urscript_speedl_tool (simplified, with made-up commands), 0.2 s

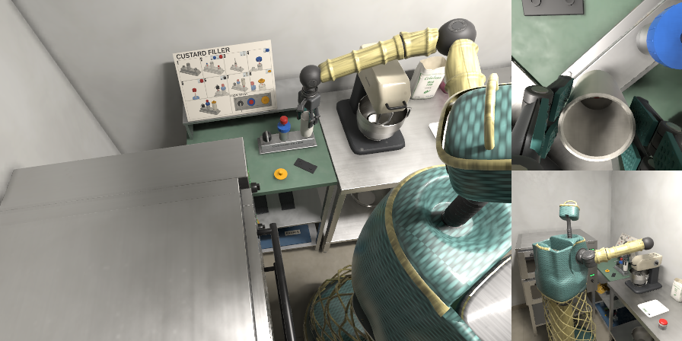R 147 1058 977, 0 100 0, -63 0 77, 57. Base. Camera 1213, -6 83 56, 100 8 0

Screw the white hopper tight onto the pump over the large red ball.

speedl(in_tool([0.000, 0.000, 0.000, 0.00, 0.00, 0.00]), a=5)
rq_move(139)
set_base([0.000, 0.000, 0.00])
